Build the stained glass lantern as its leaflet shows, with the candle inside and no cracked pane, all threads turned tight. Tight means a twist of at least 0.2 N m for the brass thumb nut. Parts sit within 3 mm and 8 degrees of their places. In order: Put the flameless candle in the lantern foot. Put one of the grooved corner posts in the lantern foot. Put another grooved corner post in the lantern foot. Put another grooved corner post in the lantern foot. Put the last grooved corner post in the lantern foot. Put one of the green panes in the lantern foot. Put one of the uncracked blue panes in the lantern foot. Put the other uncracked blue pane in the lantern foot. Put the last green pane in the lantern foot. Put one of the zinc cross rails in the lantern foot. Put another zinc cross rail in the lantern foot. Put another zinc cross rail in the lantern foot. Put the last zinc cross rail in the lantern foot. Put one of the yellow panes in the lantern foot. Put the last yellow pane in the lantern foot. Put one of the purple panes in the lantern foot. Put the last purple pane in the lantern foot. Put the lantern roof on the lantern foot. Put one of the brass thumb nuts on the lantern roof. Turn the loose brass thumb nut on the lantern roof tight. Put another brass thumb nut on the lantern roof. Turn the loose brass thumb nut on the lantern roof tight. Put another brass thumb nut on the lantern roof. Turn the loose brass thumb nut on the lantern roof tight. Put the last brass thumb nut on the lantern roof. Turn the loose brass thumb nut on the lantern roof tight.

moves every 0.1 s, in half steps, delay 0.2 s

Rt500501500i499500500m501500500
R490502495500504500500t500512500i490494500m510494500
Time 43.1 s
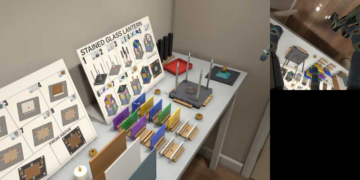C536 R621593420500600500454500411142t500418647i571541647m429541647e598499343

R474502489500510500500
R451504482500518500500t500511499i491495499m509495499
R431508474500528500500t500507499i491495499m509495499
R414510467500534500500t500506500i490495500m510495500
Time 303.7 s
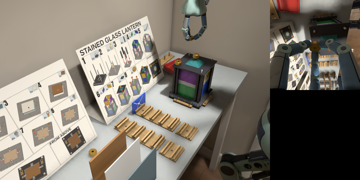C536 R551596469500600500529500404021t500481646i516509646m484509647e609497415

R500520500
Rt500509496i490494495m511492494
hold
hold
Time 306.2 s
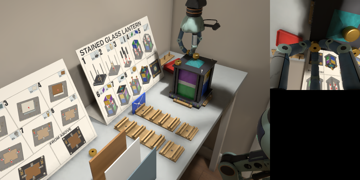C536 R553611471500600500411500454020t500482646i516509646m485509646e604500420

R500500500501610501500
R500500500501608501500
R501500499499612501500
R500502500499608501500
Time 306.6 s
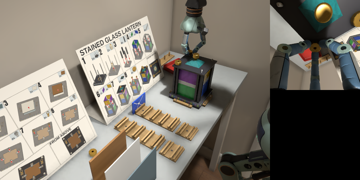C536 R553611471500600501406500534020t500482646i516509646m485509646e604500420

R499500499500610500500
R499500499500610500500
R499502499500610500500
R500500500501610501500
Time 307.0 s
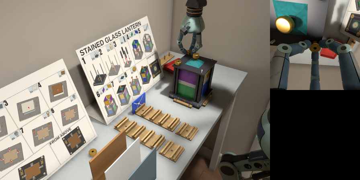C536 R553611471500600500463500593020t500482646i516509646m485509646e604500420

R500500500501610501500m516488491
R499500499500608500500
R500500500500608500500
R500502500500608500500
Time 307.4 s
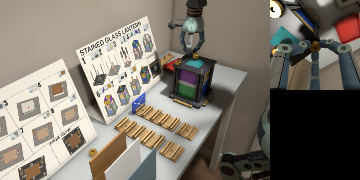C536 R553611471500600500544500590020t500482646i516509646m485509646e604500420

R500500500501610501500
R500500500501610501500
R500502500500610500500
R500502500500604500500t500511495i487493493m513491493
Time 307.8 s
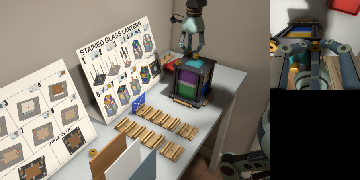C536 R553611471500600500596500528021t500482646i516509646m484509647e604500420

R500500500500578500500t500504498i495498498m504497498
R500500500500538500500t500499500i501500500m499500500
R500502500500474500500t500497500i503502500m497502500
R500502500500414500500t500496500i504502500m496502500
